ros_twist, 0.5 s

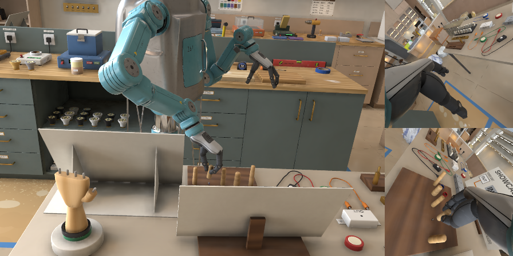R 320 -300 80, 0 0 -100, 99 -12 0, 7, tips 16 36 124, 24 60 125, 7 57 125. L 370 176 277, 0 0 -100, -100 0 0, 96, tips 15 12 123, 21 -106 124, 4 -106 125. Base. Camera 645 -1321 686, -33 86 -39, 92 38 5

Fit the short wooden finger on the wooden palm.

right_twist: {linear: {x: 0.049, y: -0.153, z: 0.162}, angular: {x: 0.00, y: 0.00, z: -0.63}}
right_gripper: {position: 0.000}
right_thumb: {thumb_x: 0.001, thumb_y: 0.005, thumb_z: -0.002}
right_index: {index_x: 0.000, index_y: -0.002, index_z: 0.000}
right_middle: {middle_x: -0.001, middle_y: -0.002, middle_z: -0.001}
left_twist: {linear: {x: 0.000, y: 0.000, z: 0.000}, angular: {x: 0.00, y: 0.00, z: 0.00}}
left_gripper: {position: 0.096}
left_thumb: {thumb_x: 0.000, thumb_y: 0.000, thumb_z: 0.000}
left_index: {index_x: 0.000, index_y: 0.000, index_z: 0.000}
left_middle: {middle_x: 0.000, middle_y: 0.000, middle_z: 0.000}
cmd_vel: {linear: {x: 0.000, y: 0.000}, angular: {z: 0.000}}
